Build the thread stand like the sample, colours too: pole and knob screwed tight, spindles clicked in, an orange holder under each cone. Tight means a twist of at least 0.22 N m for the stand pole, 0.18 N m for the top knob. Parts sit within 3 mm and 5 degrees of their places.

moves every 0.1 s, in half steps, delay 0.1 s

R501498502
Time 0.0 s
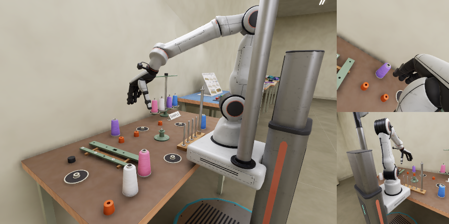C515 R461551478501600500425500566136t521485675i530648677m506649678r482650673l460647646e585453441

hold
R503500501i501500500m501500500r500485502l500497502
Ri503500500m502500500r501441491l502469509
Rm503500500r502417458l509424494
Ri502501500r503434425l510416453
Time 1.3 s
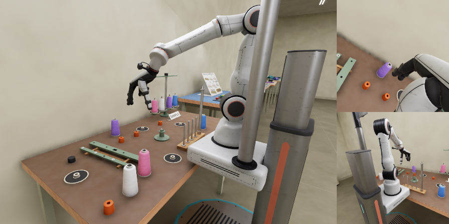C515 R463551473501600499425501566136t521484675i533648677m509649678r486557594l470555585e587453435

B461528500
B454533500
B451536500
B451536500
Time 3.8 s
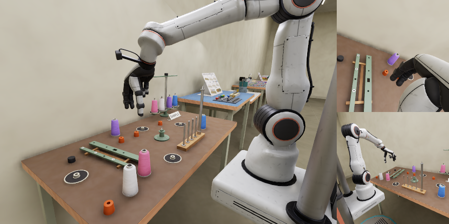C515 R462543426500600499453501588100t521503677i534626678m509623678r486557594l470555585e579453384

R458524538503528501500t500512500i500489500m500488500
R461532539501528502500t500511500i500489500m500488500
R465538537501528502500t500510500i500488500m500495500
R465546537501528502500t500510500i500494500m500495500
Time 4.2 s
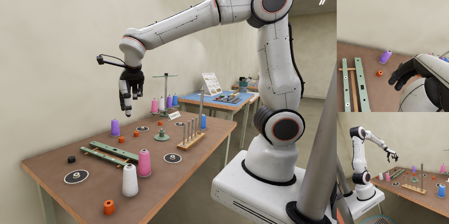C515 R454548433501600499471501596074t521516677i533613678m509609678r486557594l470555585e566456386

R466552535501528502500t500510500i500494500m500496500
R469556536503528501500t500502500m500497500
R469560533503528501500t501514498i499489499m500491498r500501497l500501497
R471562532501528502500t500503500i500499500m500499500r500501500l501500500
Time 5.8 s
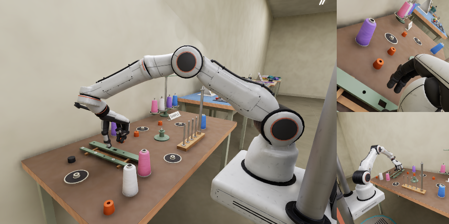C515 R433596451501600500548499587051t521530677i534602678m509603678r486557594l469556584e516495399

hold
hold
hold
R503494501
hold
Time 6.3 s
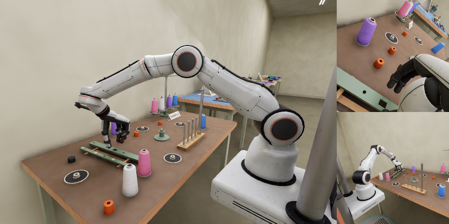C515 R433596451500600500548500588051t521530677i534603678m509603678r486557594l469556584e517495399

hold
R503498501
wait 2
R502520499
R502542499502498499500
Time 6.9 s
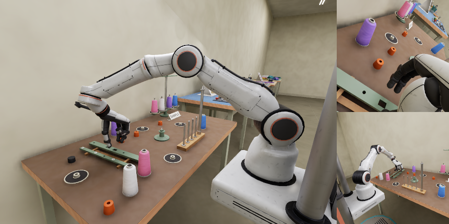C515 R433597451500600500548500588051t521530677i534603678m509603678r486557594l469556584e516495399

R502548499
R502538499501498502500
R503520498
hold
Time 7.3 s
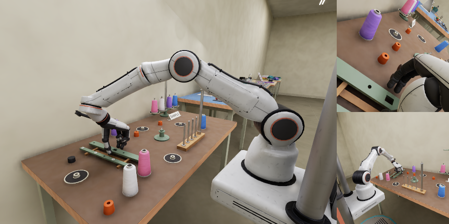C515 R433606451500600501547499588051t521530677i534603678m509603678r486557594l469556584e514499399

R503498501
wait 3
R502498499t500507500i500496500m500495500
hold
R502498499498502501500t500506500i500496500m500495500
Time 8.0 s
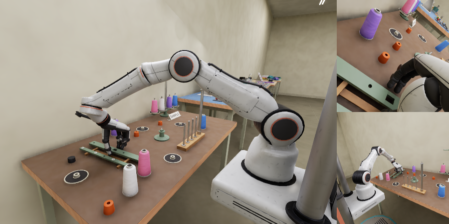C515 R433606451500600500547500588048t521532677i534602678m509601678r486557594l469556584e514498399

Rt500505500i500496500m500495500
R503498501500500500500t500504500i500496500m500495500
Rt500500499i500496500m500495500
Ri500496500m500495500
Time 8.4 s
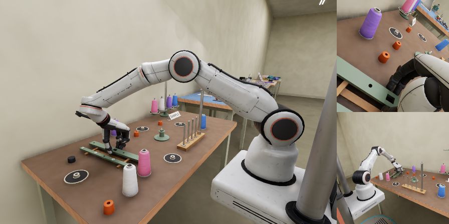C515 R433606451500600500548500588034t521539677i534595678m509594678r486557594l469556584e514499399

Rt500499500i500496500m501500500
Ri500495500
Rt501507499i499498499m500495498
Rt502523494i498490497m499487496r500500497l501500497
Rt504538487i497483494m499481492r500500496l501501496
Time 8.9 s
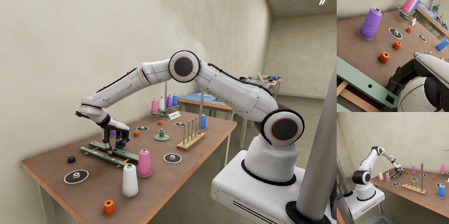C515 R433606451500600500548500588032t521538677i534592678m509592678r486557594l469556584e514499399

Rt504541484i497480493m499480491r500500496
Rt504541484i497479493m499479491r500500496l501501496
R503494501r500500496
R503482501r500501496l501501497
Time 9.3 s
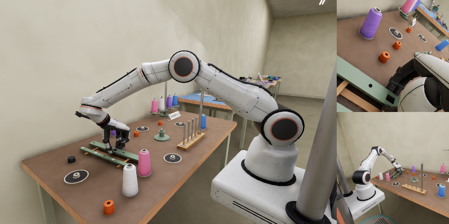C515 R433606451500600500547500588029t521540676i533591677m510591678r486557588l470557579e514499399

R504466502500496500500m498478491r500501496l500501497
R506450505500490500500
R511440512500484500500t504540485r500501496l500501497
R520430525500476500500
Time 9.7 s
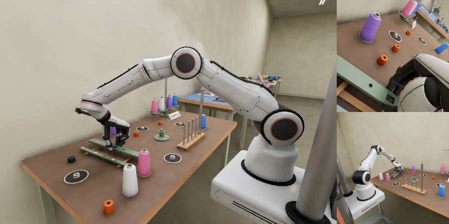C515 R434601451500600500544500590029t522540676i533591678m509591678r486558584l469558576e516495399

R531422537500470500500r499501497l500501497
R539420546500466500500
R544422553501464502500r499502499
R551426560501464502500
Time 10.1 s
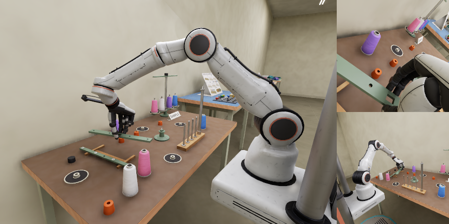C515 R439585458501600500523500597029t522540676i533591678m509591678r486559580l469559572e528480400

R555430559500466500500
R560432563500464500500
R563438566501464502500
R565444567501464502500
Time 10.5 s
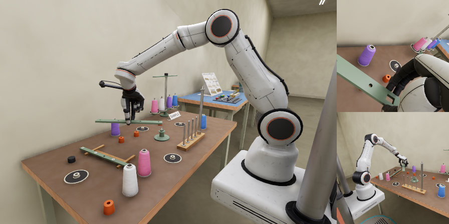C515 R450571472500600499495501600029t522540676i533591678m509591678r485560580l469559572e546467401

R570450566501464502500
R571458565501464502500
R573468564500466500500
R569480557502468499500
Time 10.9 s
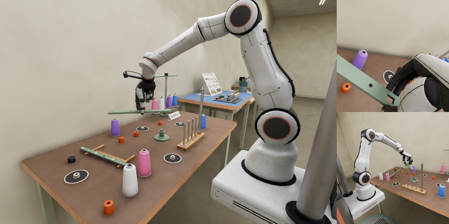C515 R465561486500600499467501594029t522540676i533591678m509591678r485560580l469559572e561460402

R563490549503470501500
R560502541501470502500
R558512535500470500500
R553522531500472500500t503540484r500501499
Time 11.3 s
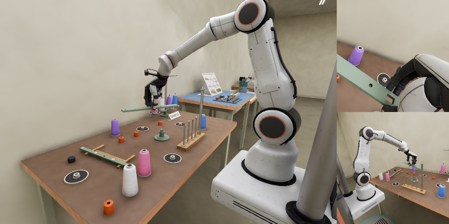C515 R480560499500600499443500582029t522540676i533591678m509591678r485560580l469559572e570458405

R548534523500474500500
R543544517500474500500
R536550509501474502500
R527554503501474502500
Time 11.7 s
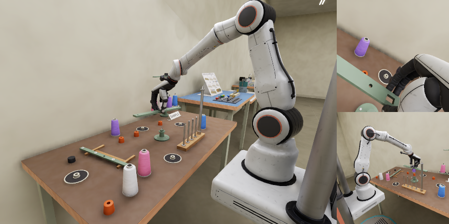C515 R489567503500600499429501570029t521540676i533591678m509591678r486561579l469559572e571459408

R517550500500478500500
R508538497500486500500
R502522496
R502506499500498500500
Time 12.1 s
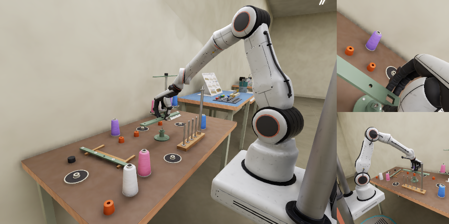C515 R493579504500600499418500558029t521540676i533591678m509591678r486561579l469559572e570461414

hold
R502496499
hold
R501502497
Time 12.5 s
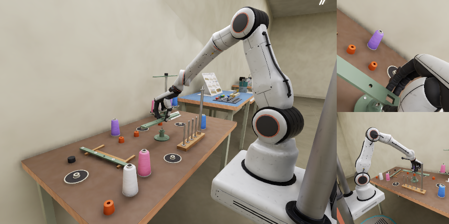C515 R493579504500600499418500557029t521540676i533591678m509591678r486561579l469559572e570461415

R499512496
R500526493501500502500
R500534493503500501500
R500540493503500501500
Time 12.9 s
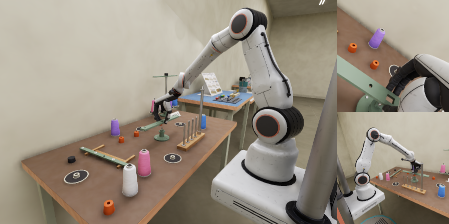C515 R492585503500600500418500557029t521540676i533591678m509591678r486561579l469559572e569462416

R500540493
R499532496
R501522497t503540485i498480493
R502512499
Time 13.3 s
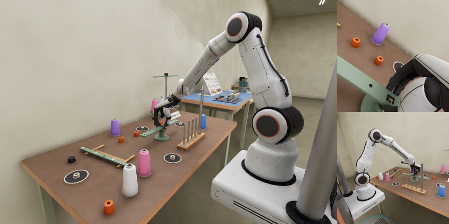C515 R492593502500600501418499557029t521540676i533591678m509591678r486561579l469559572e567464419

hold
hold
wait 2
R501498497
hold
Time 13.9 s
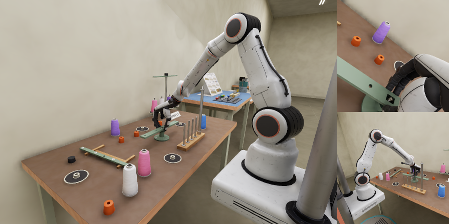C515 R492594502499600501418499557029t521540676i534591678m509591678r486561579l469559572e566465419

hold
R501496497
hold
hold
R501498502
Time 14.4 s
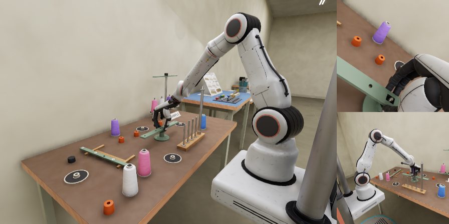C515 R492594502499600501418499557029t521540676i534591678m509591678r486561579l469559572e566465419

R501500502502500499500
R503504501
R502506499
R503506501
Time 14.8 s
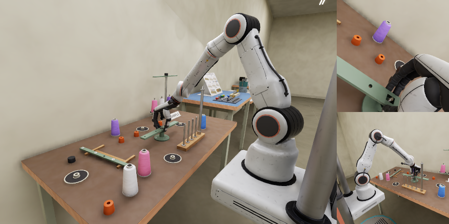C515 R492595502500600501418499557029t521540676i534591678m509591678r486561579l469559572e566465420

R502506499
R502504499
hold
hold
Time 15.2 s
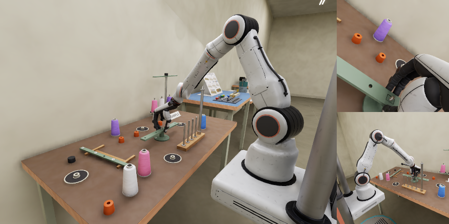C515 R492597502500600501418499557029t521540676i534591678m509591678r486561579l469559572e565466421

R502498499t502531490i498485496m499483493
Rt501511498i499495499m500494498
R502496499t500499500i500501500m500501500
Rt500499500i500501500
R502488499t500499500i500502500m500502500
R502476499t500499500i500502500m500502500
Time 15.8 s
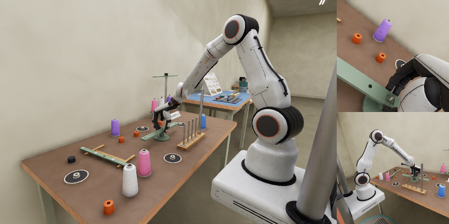C515 R492596502500600501418499557034t521537677i534593678m509593679r486561579l469559572e566465420

R503468501498498501500t500496500i500506500m500506500r500499502l500499502
R504466502498494501500t500492500i500510500m500510500
R506464508498492501500i500507500m500507499r500497508l501497507
R508466512497494502500t501497500r500498506l501498504
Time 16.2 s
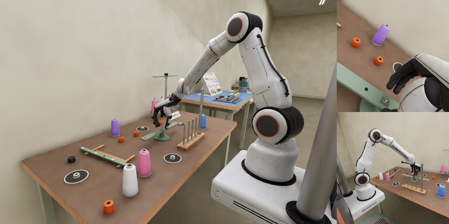C515 R493589503499600501416499554050t521530677i534602678m509602678r486559583l469558575e568464418

R507480510l501498507
Rr500500503l501499506
hold
R501498497r500500503
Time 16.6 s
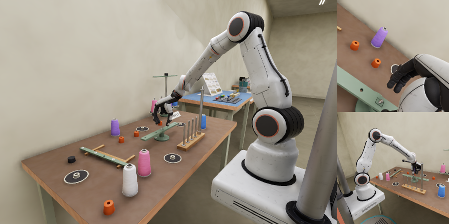C515 R493586505498600499415499553051t521530676i534602678m509603678r486558589l469555583e569464419

Ri500501500r500500503l501500501
Rt500495501i499507502m499495497r500499502
Rt500482503i496522503m498476482r500499502
Rt500466501i493530501m498463457
Rt500463497i490534496m500468445r500500501
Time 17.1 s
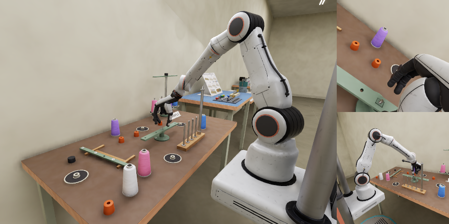C515 R493586504498600499415499553058t521522678i532613681m508592671r486557592l470555584e569464419

Rt500474496i492523495m501486456r500500501
hold
Rm501499492
Rm501501494
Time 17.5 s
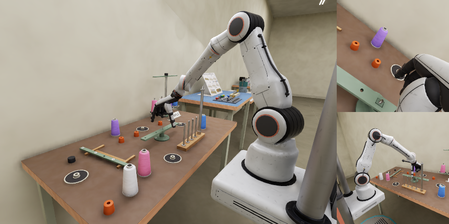C515 R493586504498600499415499553098t521485675i522647676m508561611r486557593l470555584e569464419

hold
R503488501t500509501i499488502
R506468505498500501500t500515502i499483502
R512450511495500503500t500515501i500484501
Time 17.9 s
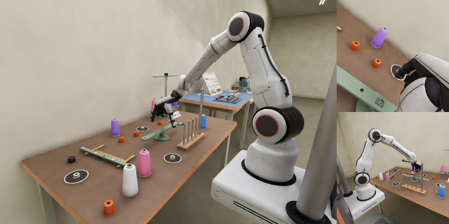C515 R493585505498600499415499553089t521490676i521640678m509562606r486557593l470555584e569463418

R521444520495504503500t500512500i500488500
R528446530494506502500t500510500i500488500
R533452533492506503500t500511500i500488500
R538458537493508505500t500511500i500488500
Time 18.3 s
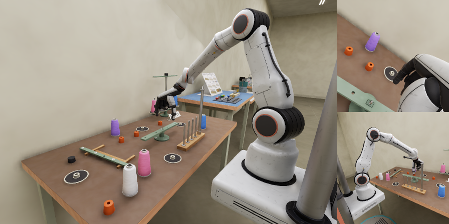C515 R497575509496600496417499555066t521505677i521624678m509562605r486557593l470555584e572462417

R542462537495508503500t500510500i500488500
R545464537495508503500t500509500i500488500
R547466536495508503500t500510500i500488500
R549468536495508503500t500510500i500488500
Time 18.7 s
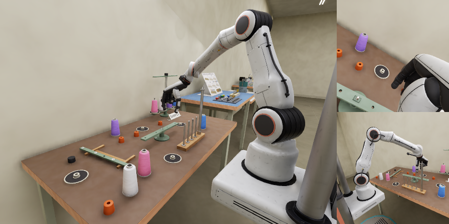C515 R505566517493599492420499560045t521519677i521607678m509562605r486557593l470555584e576462419

R553470534495506503500t500510500i500495500
R553472531495506503500t500511500i500496500
R554474529495506503500t500503499i500495499
R555474527495504503500t501514497i502482496m500500497r500501497l500501498
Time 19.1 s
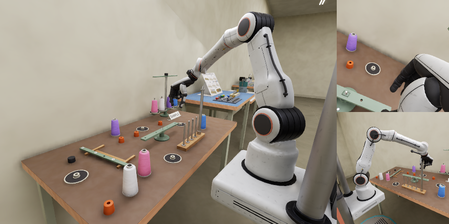C515 R518559526489599488424499565025t521533677i521597678m509562605r486557593l470555584e580463422

R559474525495504503500t500503500i500499500m499500500r500501500l500500501
R560474520495504503500t500508499i500495499m500500499r500501500l501500500
R562476516493504505500t500497501i499509502m500500502r500500502l500500501
R564478512493502505500i499506501m500500501
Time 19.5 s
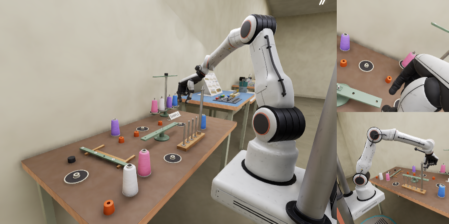C515 R528554531486598485426500567015t522540676i522590677m509562604r486558593l470556584e583464424

R565480506493502505500t499497501
R565480499495502506500
R565484489493500507500
R563488479492498506500
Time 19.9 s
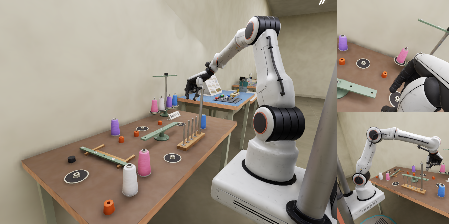C515 R542550532481596481427499569019t521538677i522595678m509562605r486557594l469556584e588464425

R559494469490498507500
R550502460490498507500
R543514453490498507500
R531522454489496505500
